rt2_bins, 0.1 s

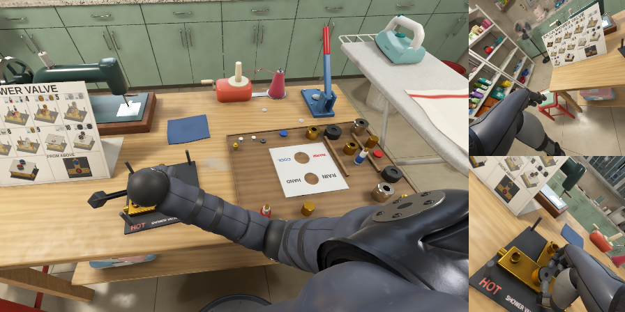R 488 -15 52, 0 0 -100, 98 -22 0, 15, tips 17 25 107, 17 66 108, 7 45 64, -10 42 57, -22 41 52. L 291 466 314, 0 0 -100, -98 -18 0, 96, tips 15 12 123, 21 -106 124, 4 -106 125, -13 -107 122, -28 -104 102. Base. Head -30 50. Camera 117 -38 594, 56 -32 -77, -50 -87 0

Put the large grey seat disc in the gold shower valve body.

0 128 128 128 128 128 128 203 128 127 128 128 130 128 128 128 128 128 128 128 128 128 128 128 128 128 128 128 128 0 128 128 128 128 128 128 128 128 128 128 128 128 128 128 128 128 128 128 128 128
